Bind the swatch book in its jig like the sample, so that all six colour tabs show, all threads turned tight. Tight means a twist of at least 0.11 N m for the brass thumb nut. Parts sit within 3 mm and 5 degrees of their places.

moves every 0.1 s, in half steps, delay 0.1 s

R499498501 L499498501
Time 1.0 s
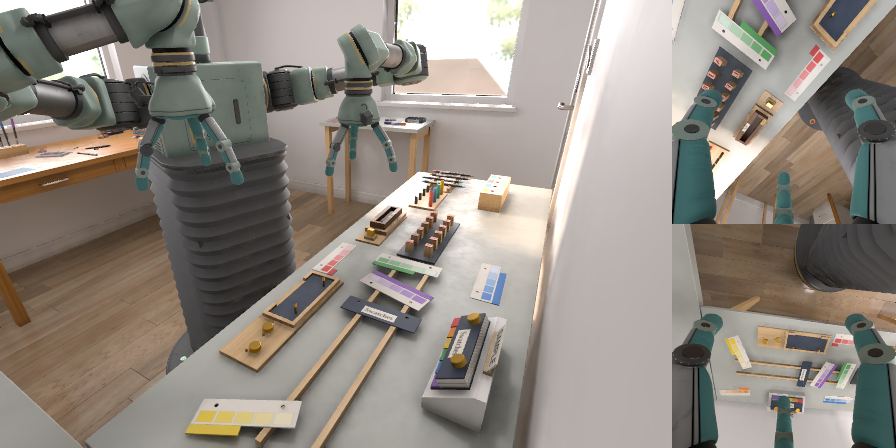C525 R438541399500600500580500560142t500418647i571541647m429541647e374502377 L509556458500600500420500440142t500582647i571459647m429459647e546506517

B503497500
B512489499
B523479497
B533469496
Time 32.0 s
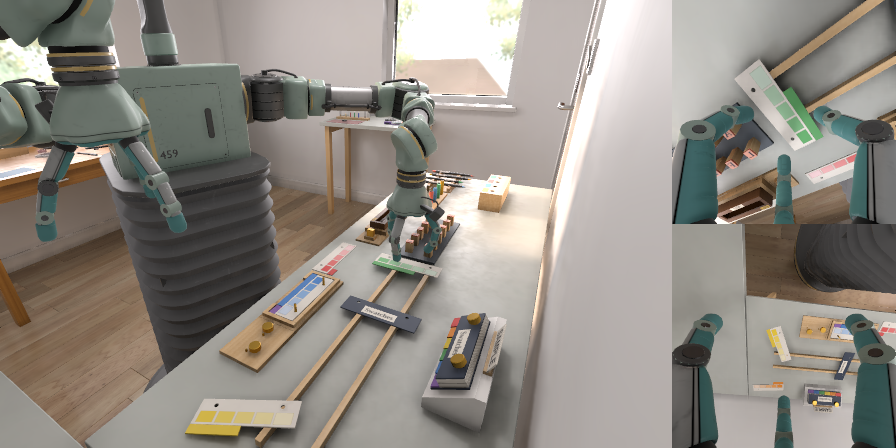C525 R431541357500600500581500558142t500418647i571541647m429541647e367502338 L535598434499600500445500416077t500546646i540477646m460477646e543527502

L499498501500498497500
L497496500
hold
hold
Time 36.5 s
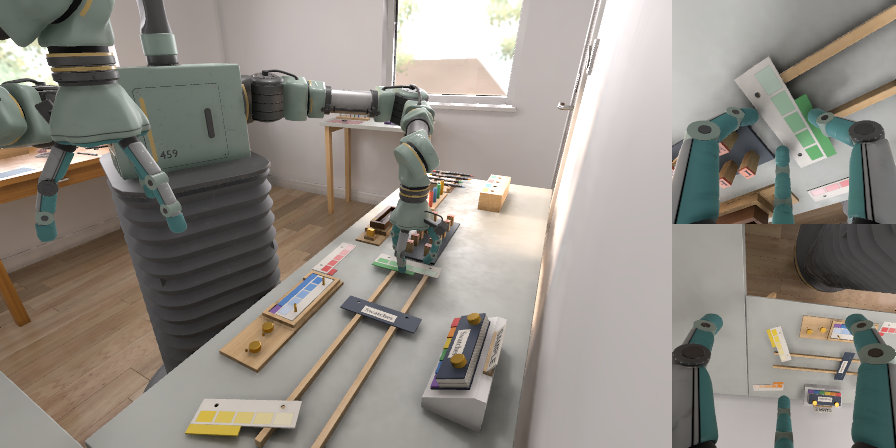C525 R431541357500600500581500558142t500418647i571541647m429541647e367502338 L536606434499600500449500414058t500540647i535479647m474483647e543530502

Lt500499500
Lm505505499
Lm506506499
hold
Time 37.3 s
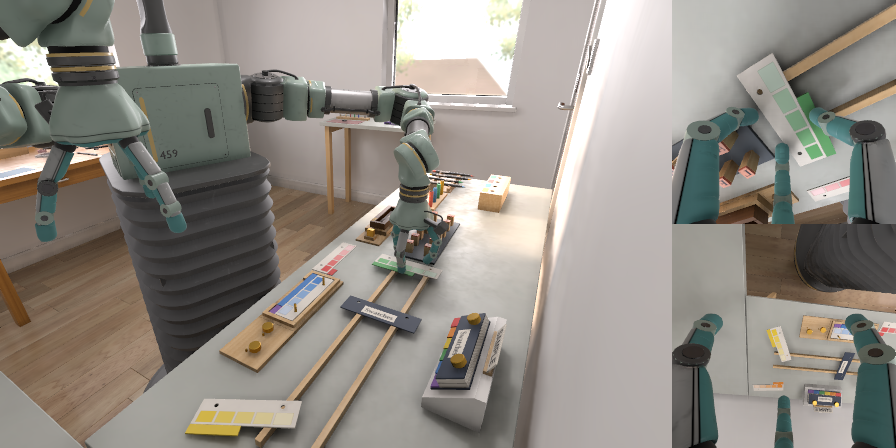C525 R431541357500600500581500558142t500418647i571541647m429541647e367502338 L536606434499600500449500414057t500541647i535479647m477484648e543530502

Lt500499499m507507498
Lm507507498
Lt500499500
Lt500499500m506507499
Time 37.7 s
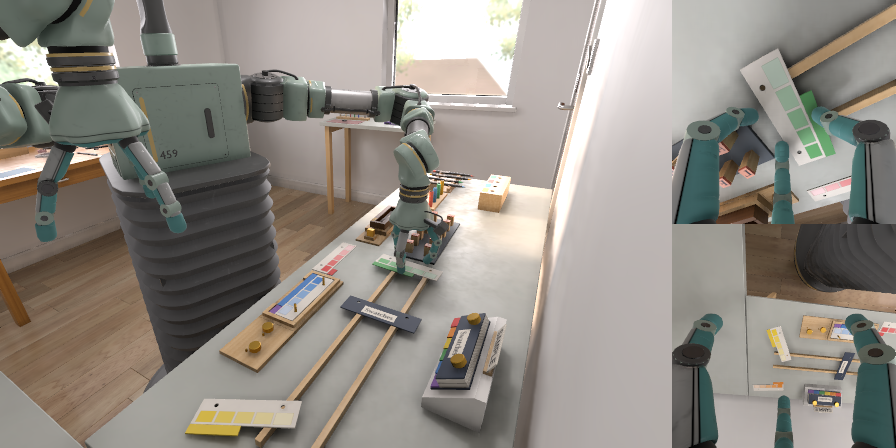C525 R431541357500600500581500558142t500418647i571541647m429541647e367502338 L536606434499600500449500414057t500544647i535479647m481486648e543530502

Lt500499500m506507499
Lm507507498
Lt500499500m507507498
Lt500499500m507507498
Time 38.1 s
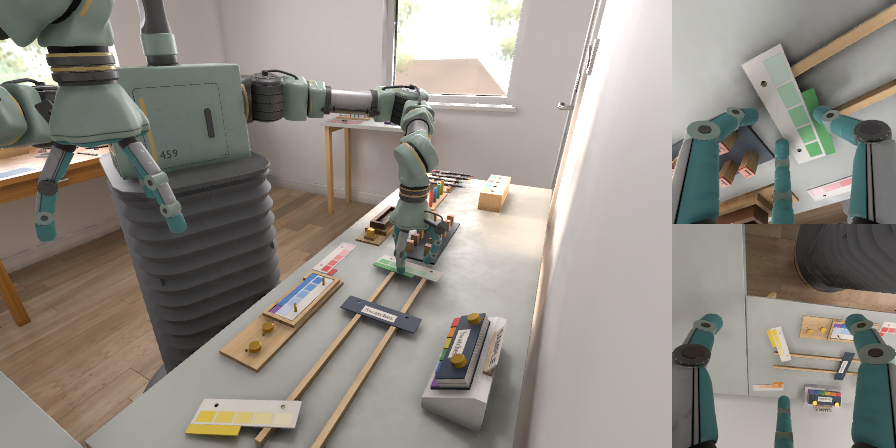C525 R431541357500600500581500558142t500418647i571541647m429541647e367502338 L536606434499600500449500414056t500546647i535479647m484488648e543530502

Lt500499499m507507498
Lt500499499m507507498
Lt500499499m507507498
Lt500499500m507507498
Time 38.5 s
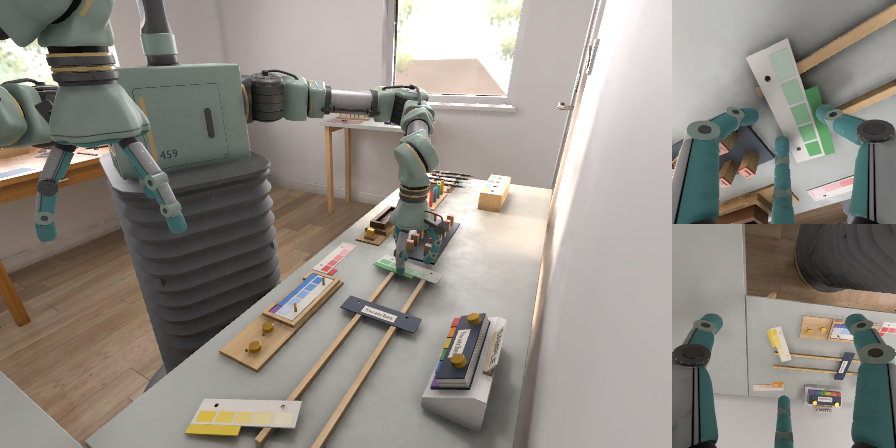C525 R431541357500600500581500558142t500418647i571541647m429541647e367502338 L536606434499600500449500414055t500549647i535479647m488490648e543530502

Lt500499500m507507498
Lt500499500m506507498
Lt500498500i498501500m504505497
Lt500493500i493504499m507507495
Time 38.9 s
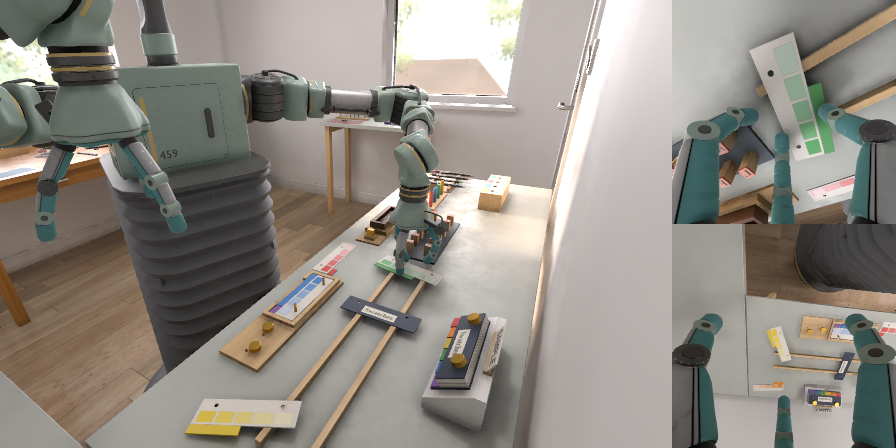C525 R431541357500600500581500558142t500418647i571541647m429541647e367502338 L536606434499600500449500414053t500552647i535479647m492492648e543530502

Lt500489499i489507497m510509492
Lt500488499i489506497m511510492
Li493504498m509510493
hold
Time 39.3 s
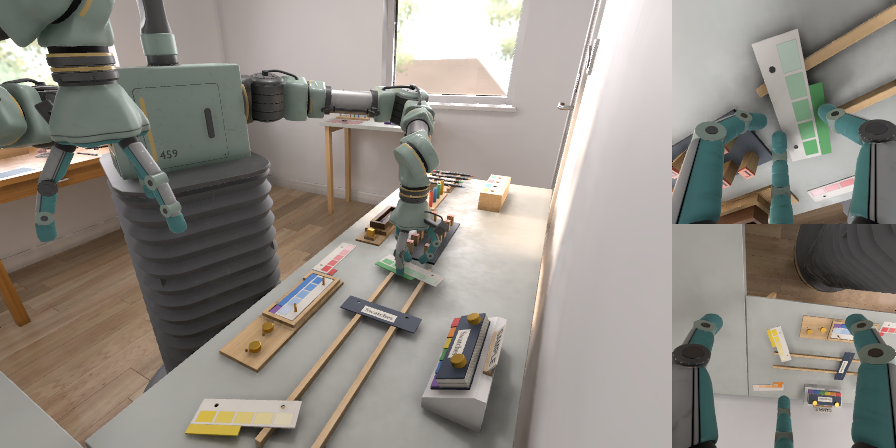C525 R431541357500600500581500558142t500418647i571541647m429541647e367502338 L536606434499600500449500414044t500551647i525485644m498491645e543530502

hold
L494498497
L492498491
L486498480
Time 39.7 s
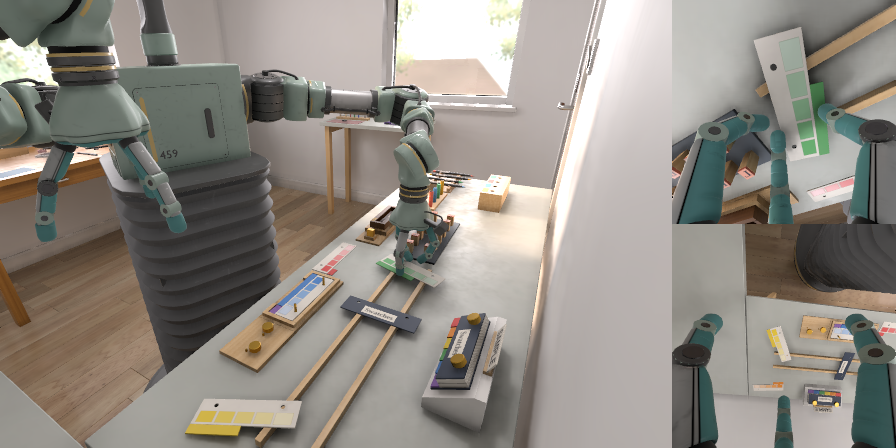C525 R431541357500600500581500558142t500418647i571541647m429541647e367502338 L536606433499600500449500414042t500551647i523486644m499491645e543531502

L482498473
L482496473
L486496480
L492496489
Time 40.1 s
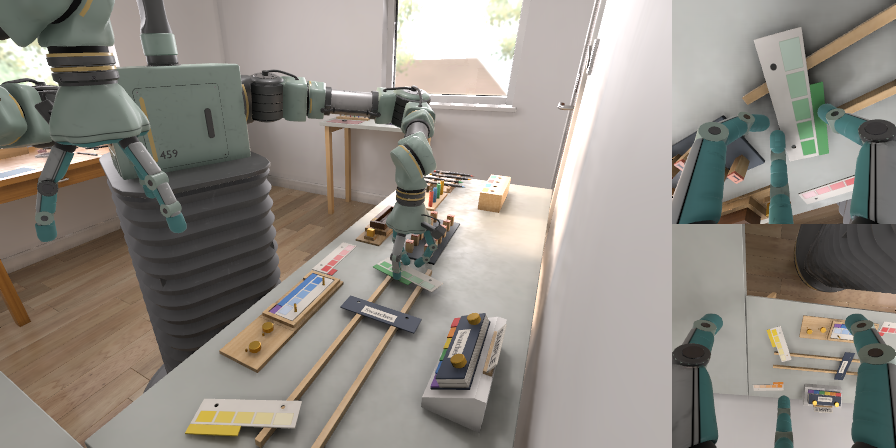C525 R431541357500600500581500558142t500418647i571541647m429541647e367502338 L534606429499600500449500414042t500551647i523486644m500491645e543531498

hold
hold
hold
Li501500500m504509496
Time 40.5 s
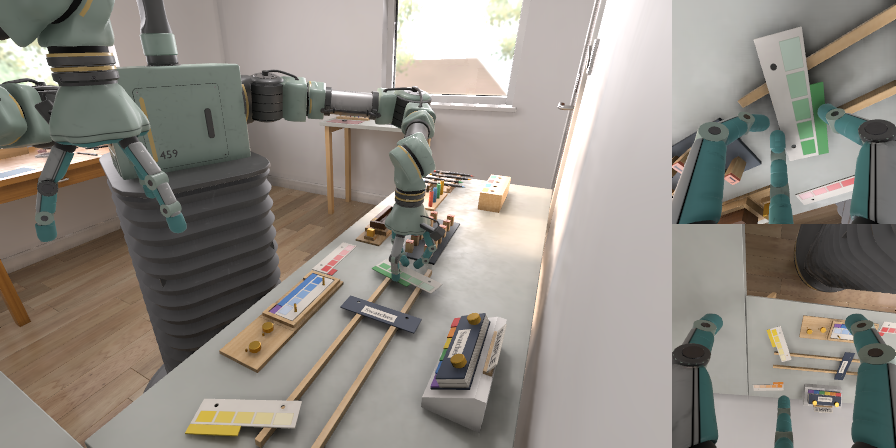C525 R431541357500600500581500558142t500418647i571541647m429541647e367502338 L533606428500600500449500414042t500551647i523486644m500491645e544531496

Lt500493500i507496502m493502501
Lt500502500i519489503m470490504
Lt500508500i525485503m457480503
Lt500511500i522488501m461483501
Lm464483497
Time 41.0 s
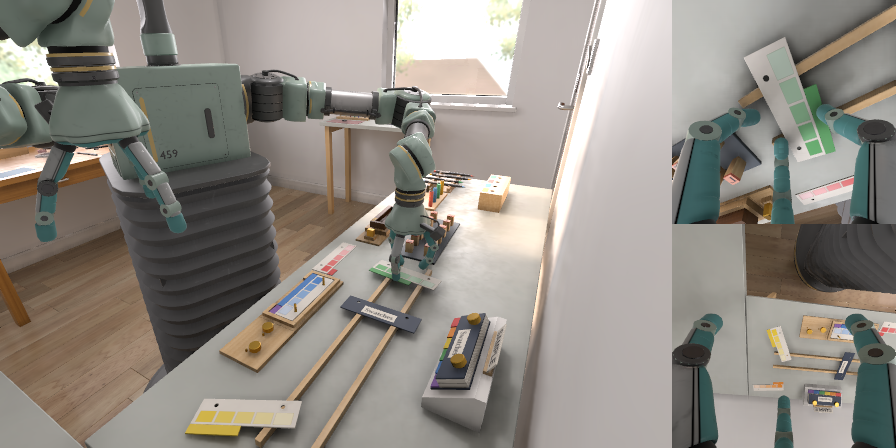C525 R431541357500600500581500558142t500418647i571541647m429541647e367502338 L533606428500600500449500414056t500550647i534481646m486488647e544531496

Lt500503500m480492497
Lm492497499
hold
Li500499500
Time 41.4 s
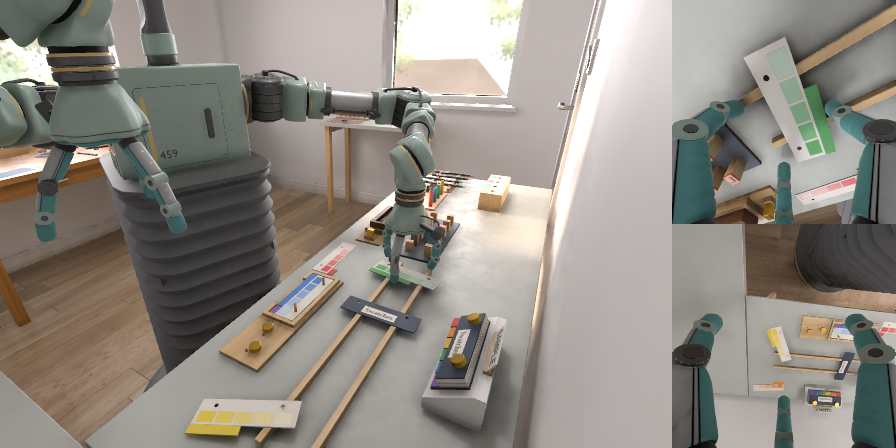C525 R431541357500600500581500558142t500418647i571541647m429541647e367502338 L533606428500600500449500414103t500559647i551471647m448470647e544531496

L497494500m501501500
L497490500
L497482500m501500500
L499474501
L499468501499502499500
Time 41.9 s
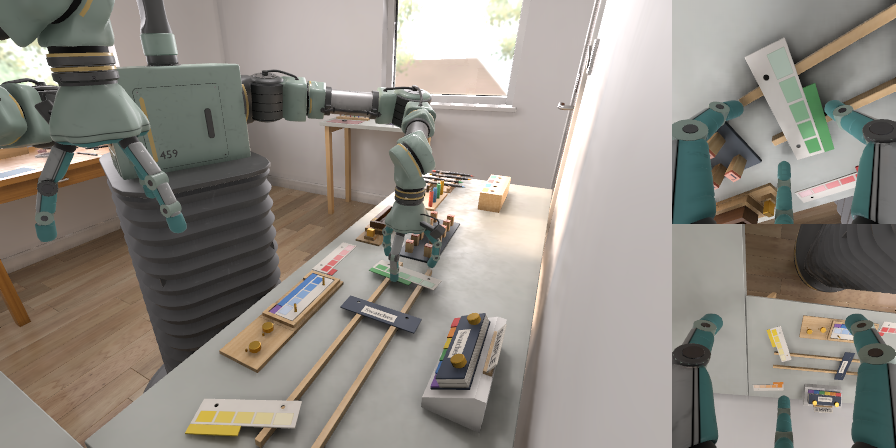C525 R431541357500600500581500558142t500418647i571541647m429541647e367502338 L533605428500600500449500414102t500559647i551470647m449471647e544531496

L499468493499512499500
L500474483500524500500
L500478475501532499500
L502480473501532499500
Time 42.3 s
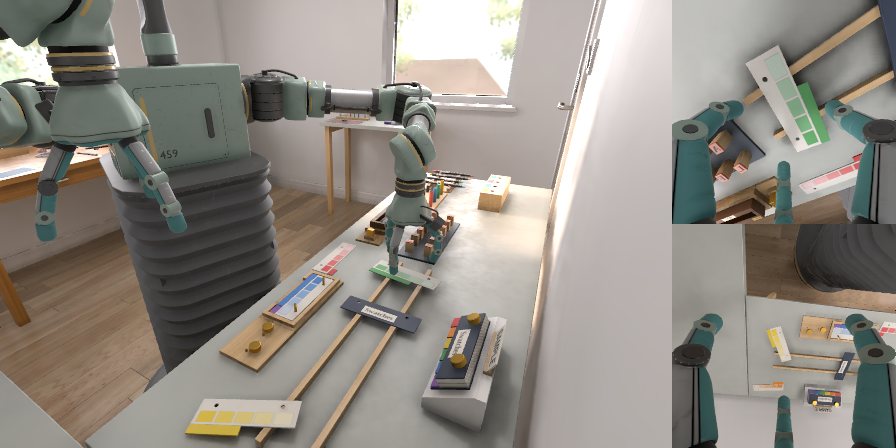C525 R431541357500600500581500558142t500418647i571541647m429541647e367502338 L533600427500600500442500419102t500559647i551470647m449470647e544529496

L499486482501522499500
hold
L499496499500504500500
hold
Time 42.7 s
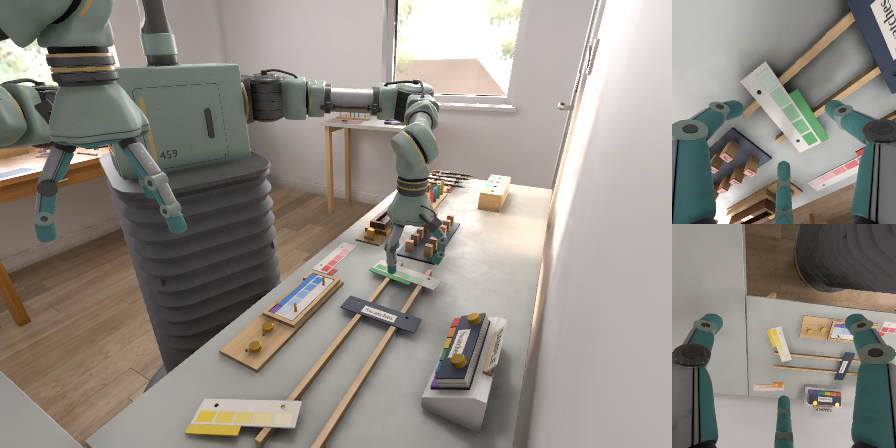C525 R431541357500600500581500558142t500418647i571541647m429541647e367502338 L534599424500600501432501426102t500559647i551470647m449470647e544527492

hold
Lt500489500i491505500m509505500
Li487508500m514508500
Lt500491500
hold
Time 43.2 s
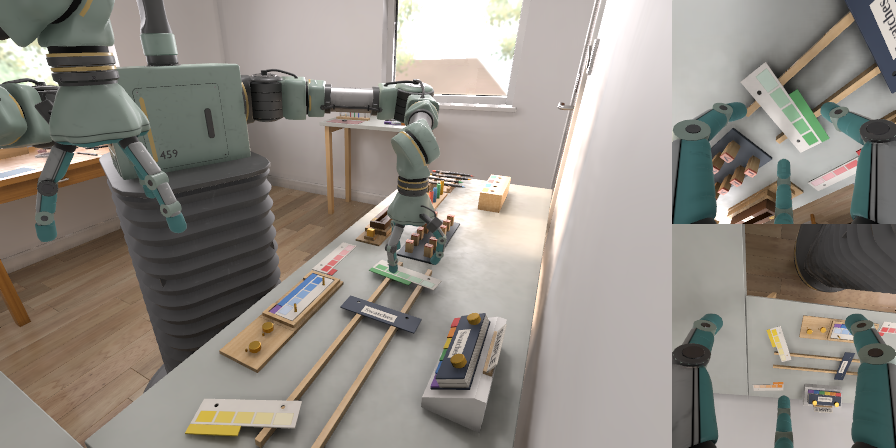C525 R431541357500600500581500558142t500418647i571541647m429541647e367502338 L534599423500600501432501427087t500552647i545474647m455474647e544527492

Li497502500m503502500
hold
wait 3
L500508503500492500500
L503520506500486500500
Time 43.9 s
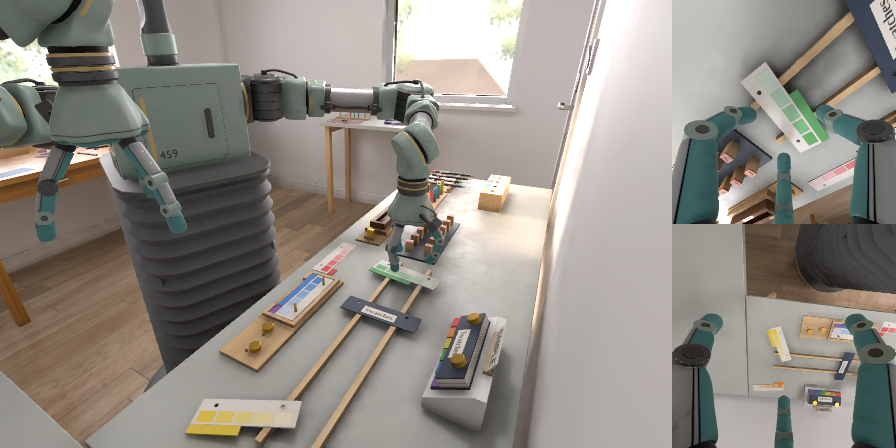C525 R431541357500600500581500558142t500418647i571541647m429541647e367502338 L534599424500600501432501427074t500549647i538478647m463478647e544527492

L503532506500486500500
L501534504500490500500
L500530503
L499524501
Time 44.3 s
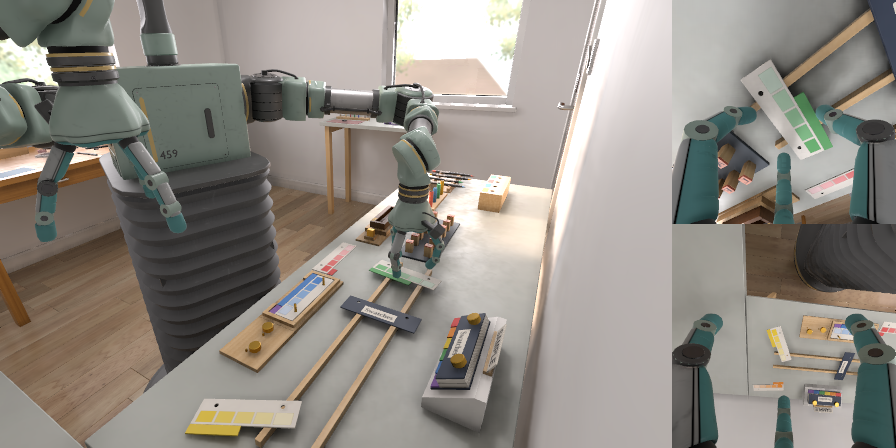C525 R431541357500600500581500558142t500418647i571541647m429541647e367502338 L534603424500600501437501422074t500549647i538478647m463478647e544530492

L497516500
L497510500
L496506501
L497506503500500500500
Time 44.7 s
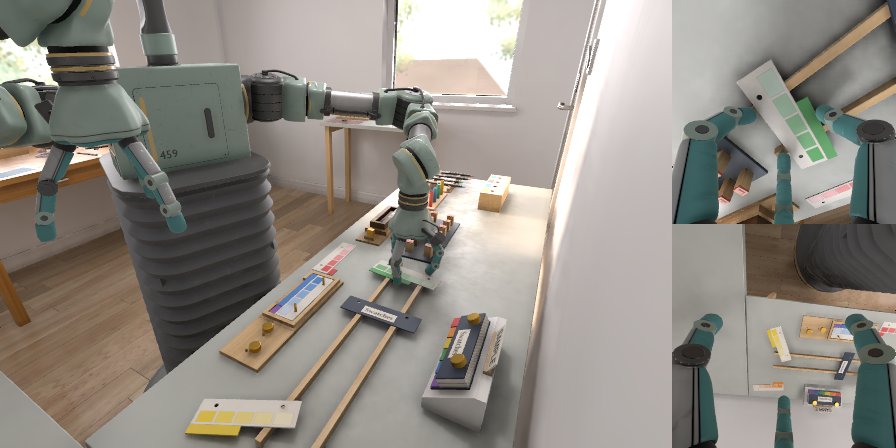C525 R431541357500600500581500558142t500418647i571541647m429541647e367502338 L534607424500600501438501421075t500549647i537478646m462478647e544531492

Li499501501
L497506503500500500500i499502501m500502501
hold
Lt500496500i497502500m503502500
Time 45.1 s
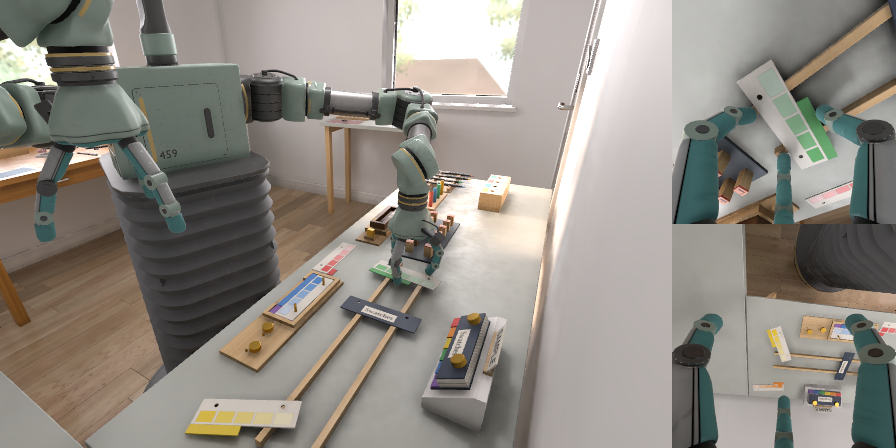C525 R431541357500600500581500558142t500418647i571541647m429541647e367502338 L535607424501600501438501421074t500549647i537478647m462478646e544531492

Lt500495500i495503500m504502500
Lt500495500
Lt500495500m504502500
L497506500t500495500i495502500
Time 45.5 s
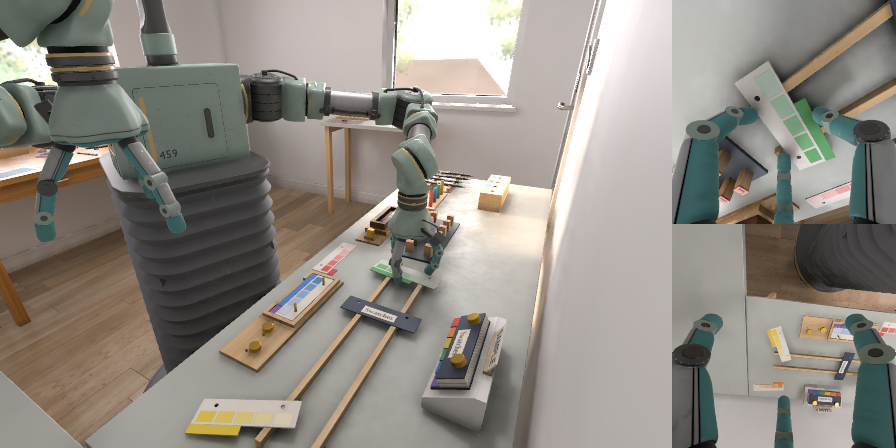C525 R431541357500600500581500558142t500418647i571541647m429541647e367502338 L535607424501600501438501421070t500544647i536479647m463479646e544531492

Lt500498500
Li498501500m502501500
Lt500495499i493504499m507504499
Lt500494498i492505498m508505498
Lt500494499m509505499
Lt500494499i492505499m507505499
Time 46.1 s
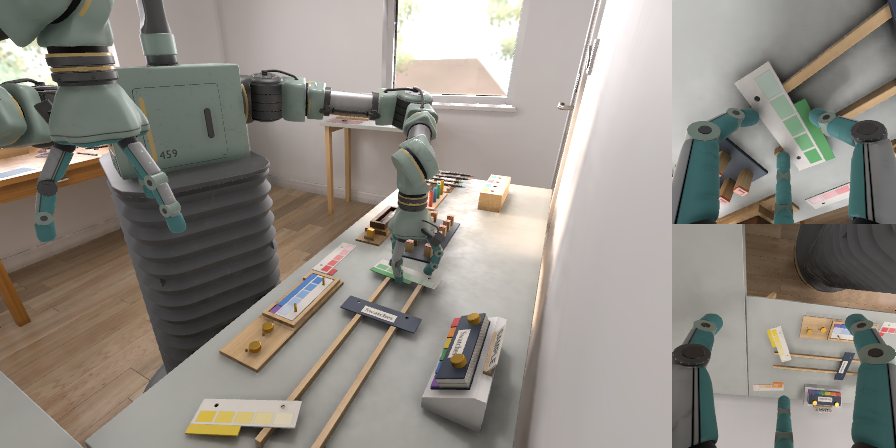C525 R431541357500600500581500558142t500418647i571541647m429541647e367502338 L535607424501600501438501421062t500539646i533480646m466480646e544531491

L497504503t500493500i492505499m508505499
Lt500492499i492506498m508506498
Li492506498m509507498
L497504503
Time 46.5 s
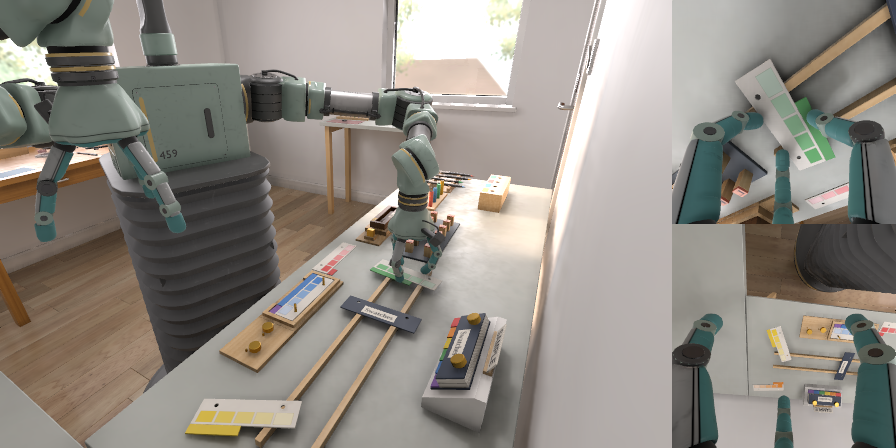C525 R431541357500600500581500558142t500418647i571541647m429541647e367502338 L534607424500600500438501421056t500538646i528481646m470480645e544531492

L497498503
L497490503
L497476503
L496462501
L484452496500510500500
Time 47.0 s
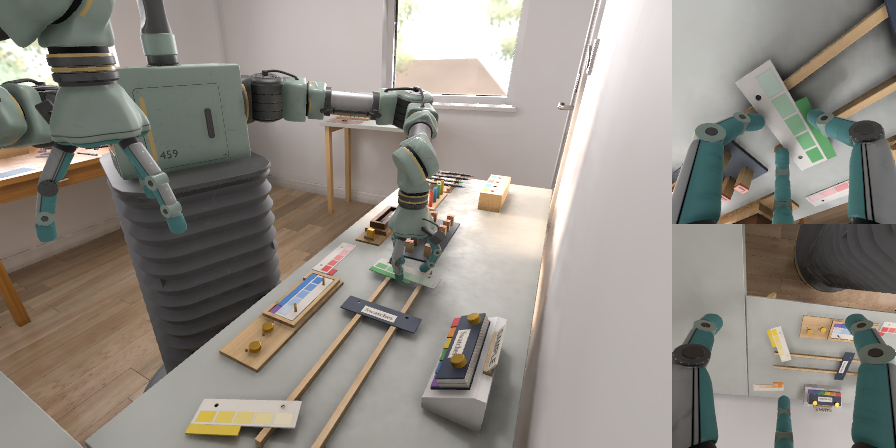C525 R431541357500600500581500558142t500418647i571541647m429541647e367502338 L534606424500600501438501421053t500539647i526482645m473482645e544531492

L468452490500522500500
L431460475500550500500
L397472461500576500500
L370484451500598500500
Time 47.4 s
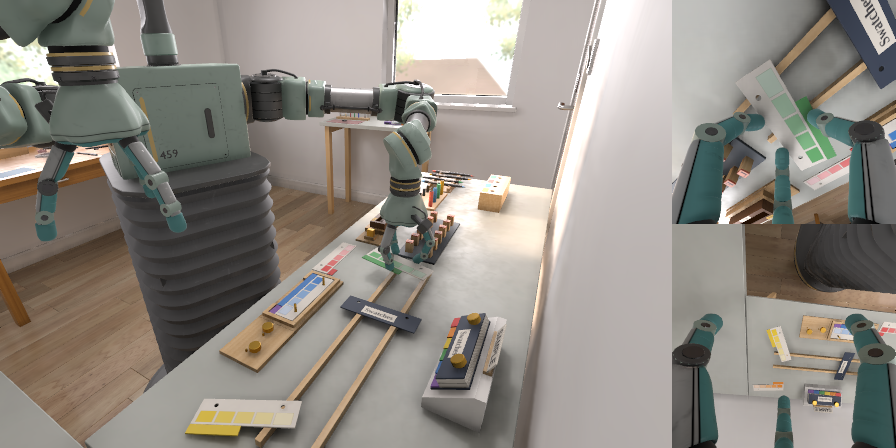C525 R431541357500600500581500558142t500418647i571541647m429541647e367502338 L528598422500600500425501433053t500539647i526482645m473482645e544527490

L360492446500606500500
L358496446501610501500
L355498446500610503500
L359502448500608503500
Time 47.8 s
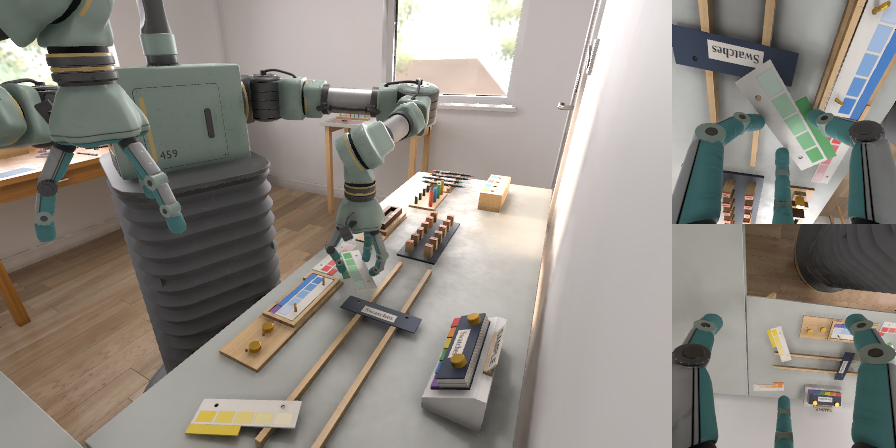C525 R431541357500600500581500558142t500418647i571541647m429541647e367502338 L504597413501600501400501490053t500539647i526482645m473482645e543526473

L366504452499600501500
L396508462500578500500
L428510475499552501500
L466508488499526501500
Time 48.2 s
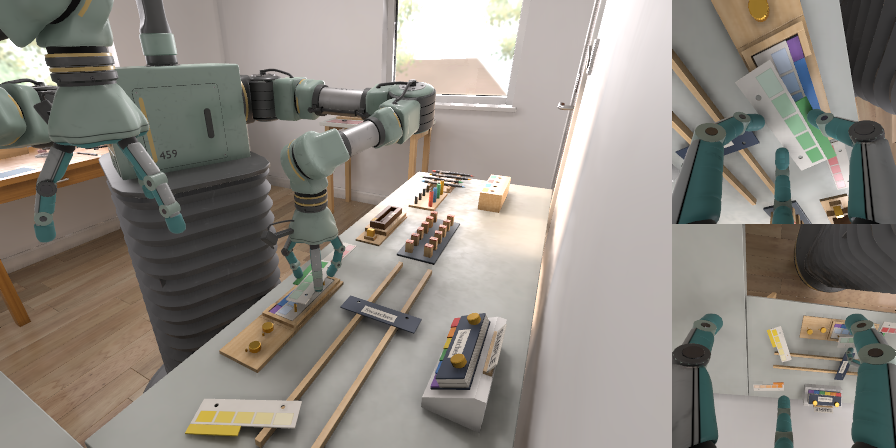C525 R431541357500600500581500558142t500418647i571541647m429541647e367502338 L483598405501600500410500544053t500539647i526482645m473482645e535524451

hold
hold
L499498501
hold
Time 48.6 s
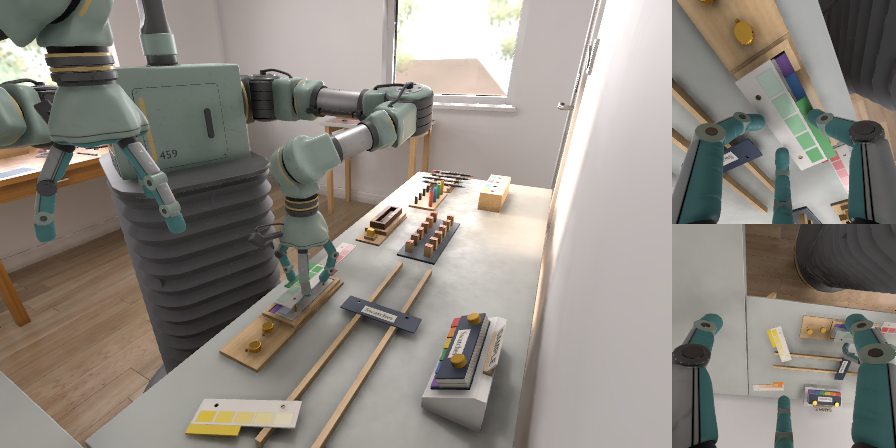C525 R431541357500600500581500558142t500418647i571541647m429541647e367502338 L480599404500600500414500551053t500539647i526482645m473482645e533525447

L499498501
L500502503503500503500
L500506503504500504500
L501508501
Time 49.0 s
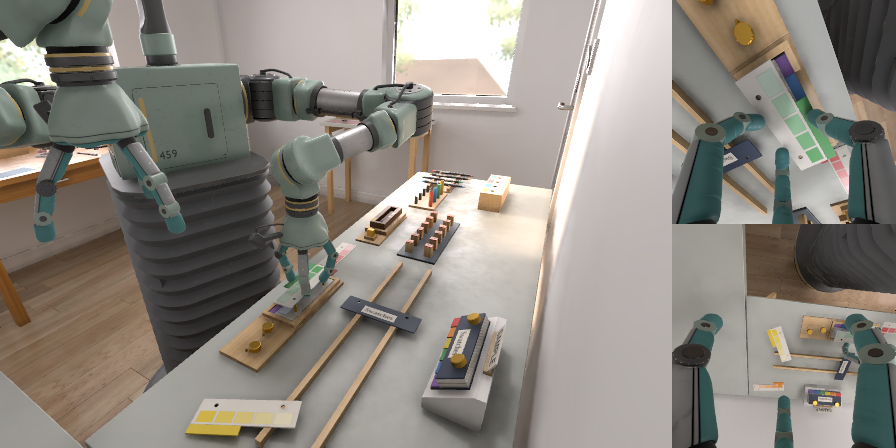C525 R431541357500600500581500558142t500418647i571541647m429541647e367502338 L480599404499600501414499551053t500539647i526482645m473482645e533525447

L501510501
L500510503
L500510503
L499512501
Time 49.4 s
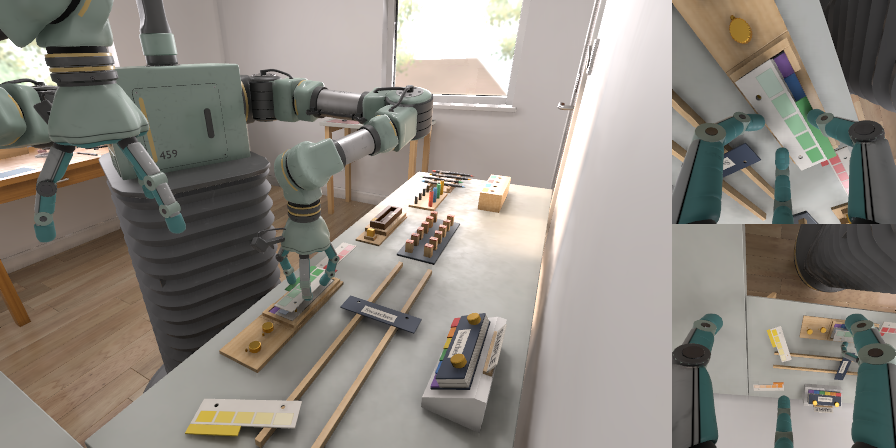C525 R431541357500600500581500558142t500418647i571541647m429541647e367502338 L481602404498600502414497551053t500539647i526482645m473482645e533527447

L499514501
L499514501
L499512501
hold
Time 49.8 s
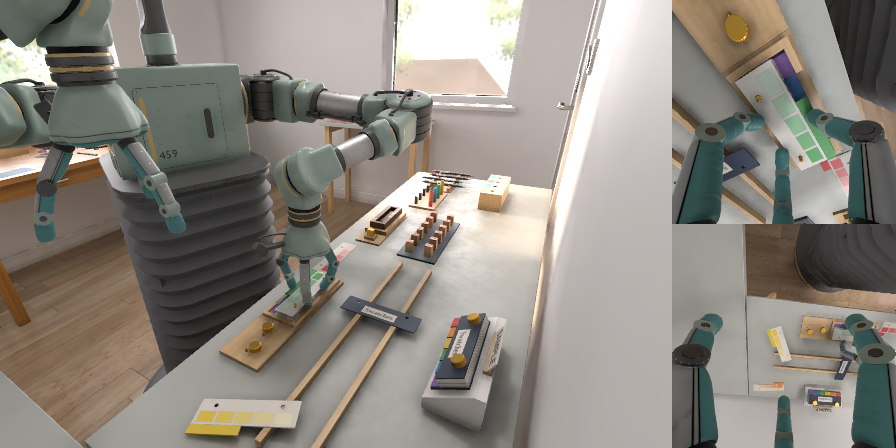C525 R431541357500600500581500558142t500418647i571541647m429541647e367502338 L481604404498600502414497551053t500539647i526482645m473482645e533528447

hold
hold
L500498503
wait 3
L500498503
hold
hold
L500498503t500493498i497505498m503504499
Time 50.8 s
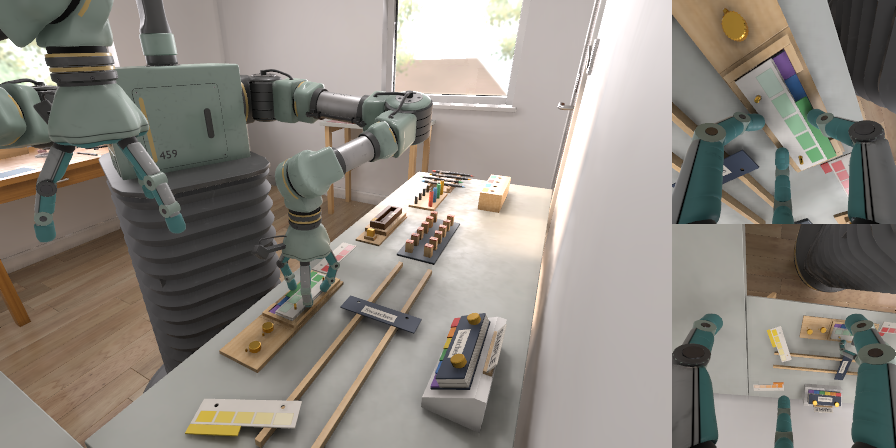C525 R431541357500600500581500558142t500418647i571541647m429541647e367502338 L481605404498600502414497551053t500539647i526482645m473482645e533529447

Lt500498499i503501500m497501500
Lt500505500i510497501m490497501
Lt500507500i513496501m488496501
Lt500507500i512495501m488495501
Lt500504500m494497500
Lt500501500i502499500m498499500
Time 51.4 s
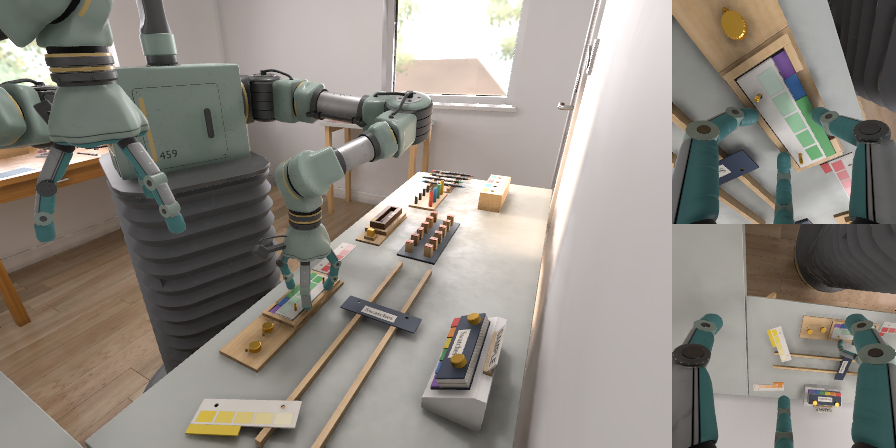C525 R431541357500600500581500558142t500418647i571541647m429541647e367502338 L481605404498600502414497551071t500545646i537479646m463478646e533529447

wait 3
L499494501
L499488501
L499480501
L500474503
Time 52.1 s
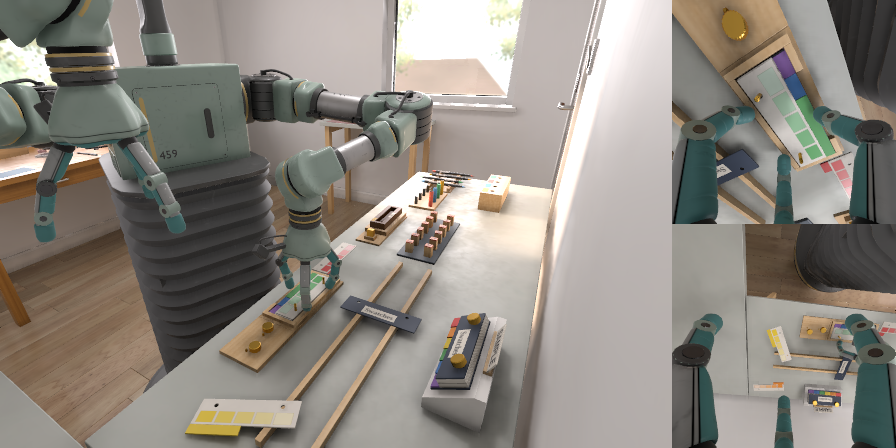C525 R431541357500600500581500558142t500418647i571541647m429541647e367502338 L481605404498600502414497551075t500546646i539477646m460477646e533529447

L500470503
L500464503
L499444501499500499500
L499414501497500497500
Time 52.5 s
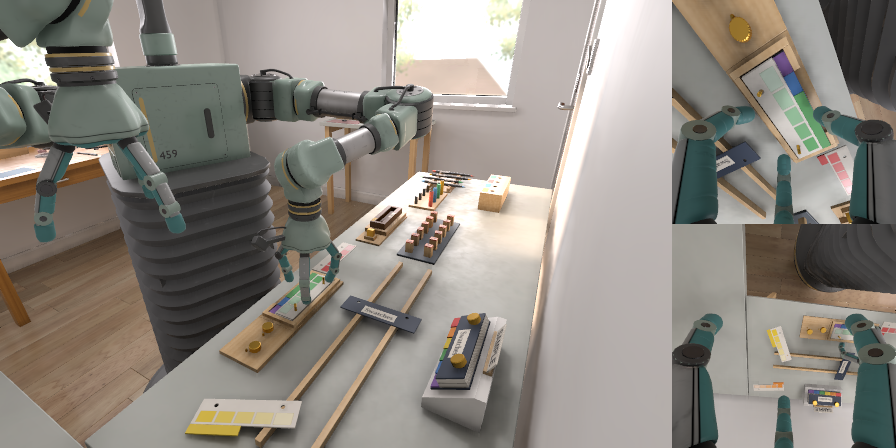C525 R431541357500600500581500558142t500418647i571541647m429541647e367502338 L481600404498600502414497551075t500546646i539477646m461477646e534526448

L499404501
L499418501497500497500
L499448501
hold
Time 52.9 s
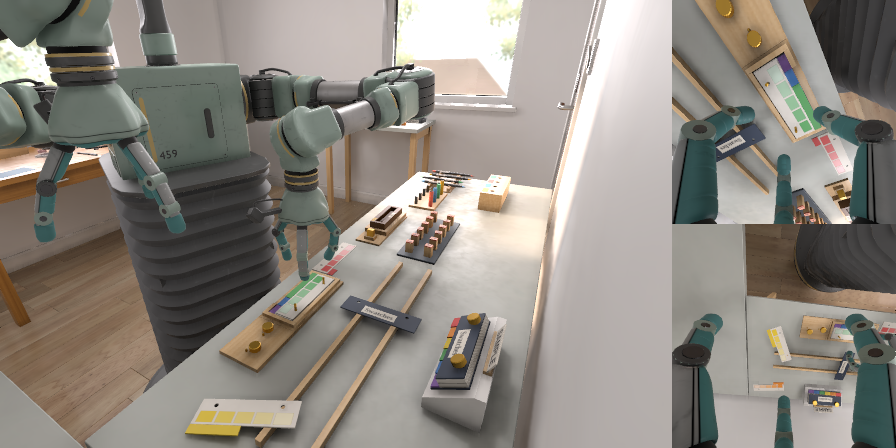C525 R431541357500600500581500558142t500418647i571541647m429541647e367502338 L481586404499600500414499551075t500546646i539477646m461477646e534516448

hold
L500498503
hold
hold
B500500502
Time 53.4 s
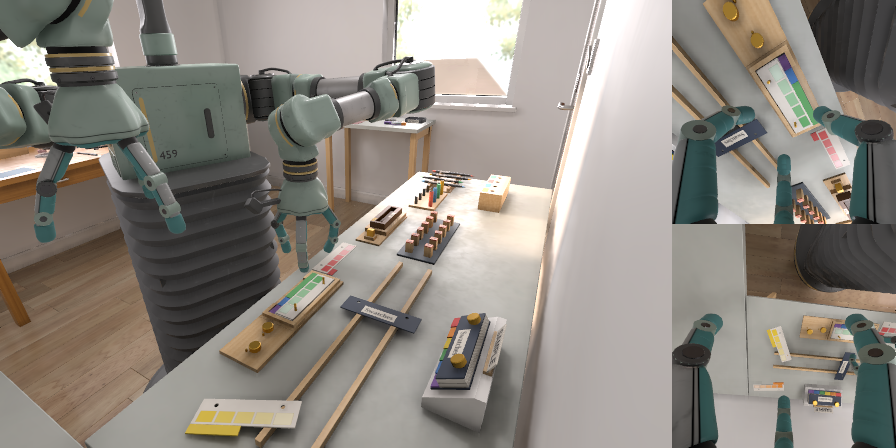C525 R431541357500600500581500558142t500418647i571541647m429541647e367502338 L481583404500600500414500551075t500546646i539477646m461477646e534514449

B500499510
B500499521
B500498533
B500497543
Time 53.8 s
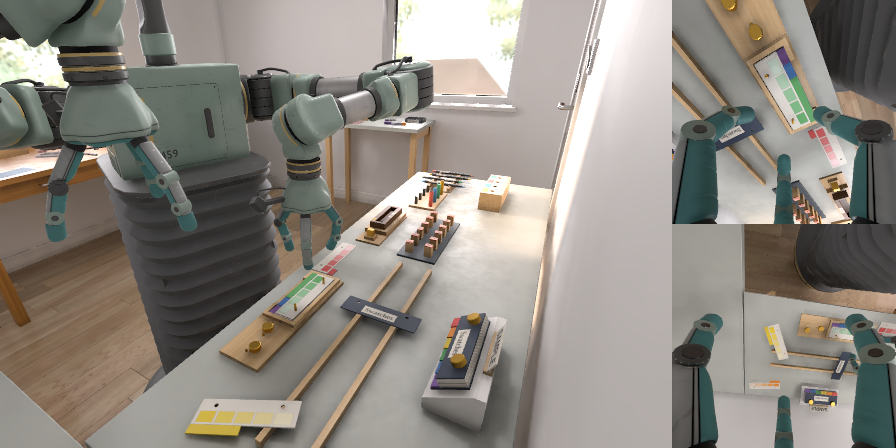C525 R435541358500600500579500561142t500418647i571541647m429541647e370502337 L483583407500600500412500547075t500546646i539477646m461477646e534514452

B500497553
B500497561
B500496569
B500495575
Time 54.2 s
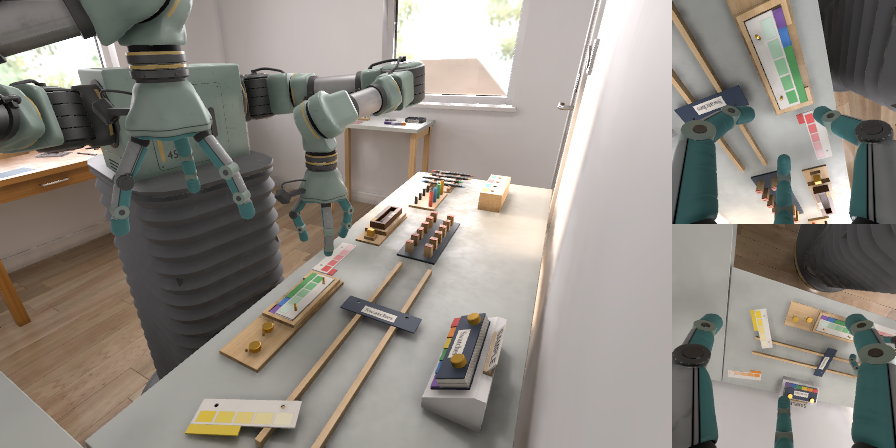C525 R451541364500600500568500573142t500418647i571541647m429541647e389502332 L490583419500600500406500533075t500546646i539477646m461477646e534514471

B501495579
B501495581
B500495582
B500495582
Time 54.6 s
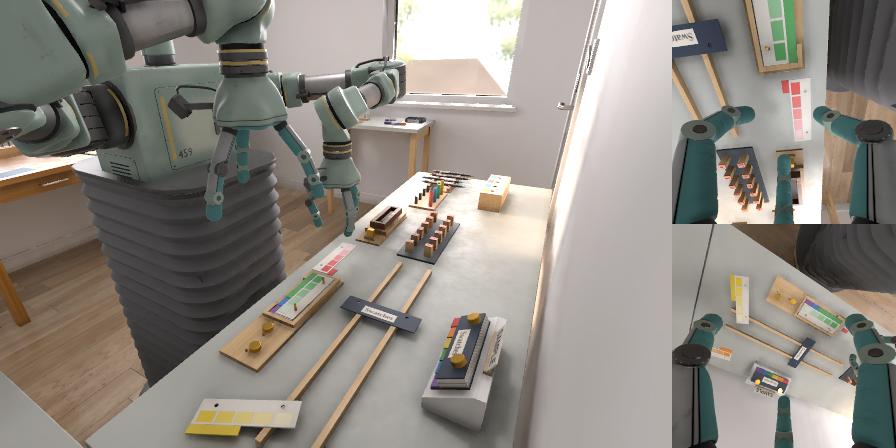C525 R472541376500600500549500587142t500418647i571541647m429541647e418502331 L498583439500600500401500510075t500546646i539477646m461477646e528514499

B500495580
B501496576
B500496570
B500496564
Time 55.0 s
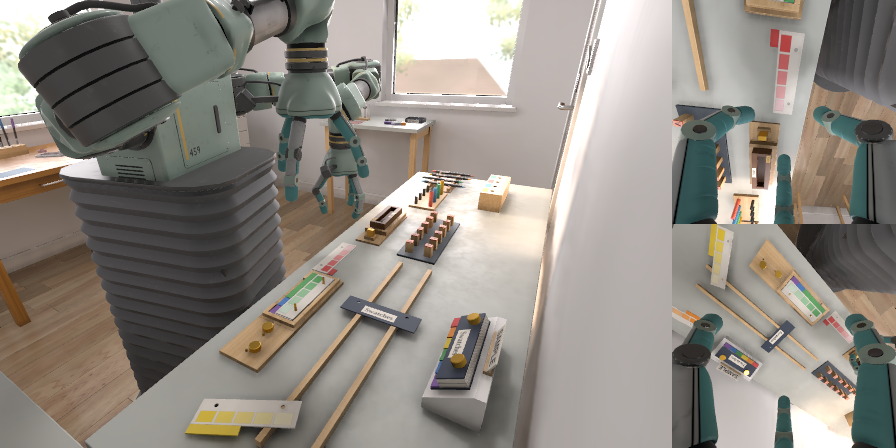C525 R489541393500600500528500596142t500418647i571541647m429541647e447502337 L500583460500600500401500487075t500546646i539477646m461477646e516514526

B500496556
B500497546
B500498536
B500499525
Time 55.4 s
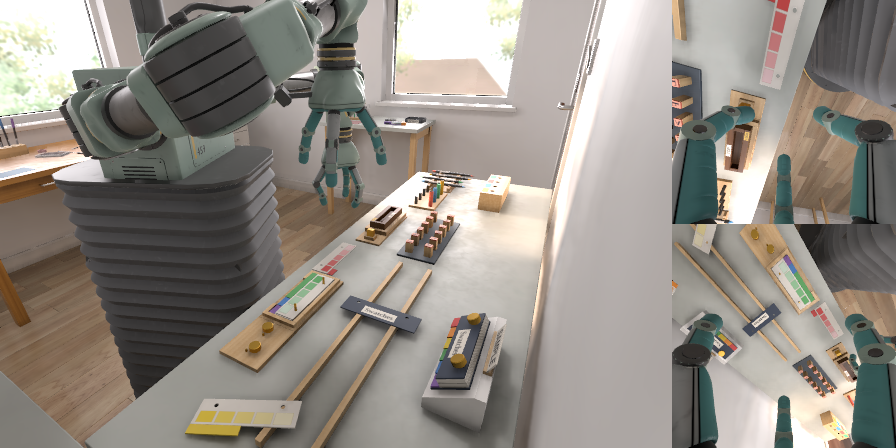C525 R498541406500600500513500599142t500418647i571541647m429541647e467502345 L498583474500600500404500472075t500546646i539477646m461477646e504514543

B500499514
hold
hold
hold
